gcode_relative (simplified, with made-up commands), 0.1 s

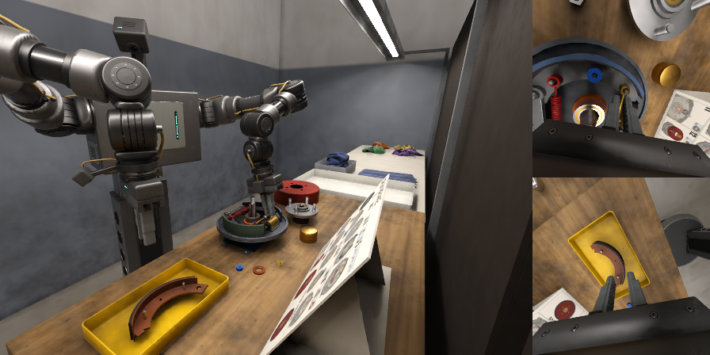R 552 -203 172, 0 0 -100, -100 5 0, 22. L 505 200 88, 22 5 -97, 94 24 23, 8. Base. Camera 1039 -355 425, -68 68 -27, 70 71 2

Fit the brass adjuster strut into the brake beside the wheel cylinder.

T2 G91 G1 X0.0 Y-0.2 Z-0.8 A0.0 B0.0 C0.0 S22.7
